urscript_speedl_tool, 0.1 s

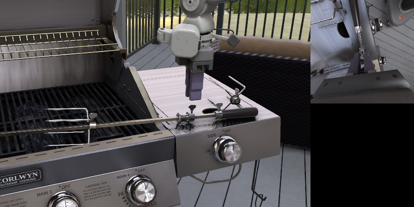R 102 341 888, 1 100 0, 28 0 -96, 16. Camera 419, 1 38 92, 100 -2 0

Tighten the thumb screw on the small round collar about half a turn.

speedl(in_tool([0.004, -0.002, 0.055, 0.00, 0.00, 0.00]), a=5)
rq_move(212)
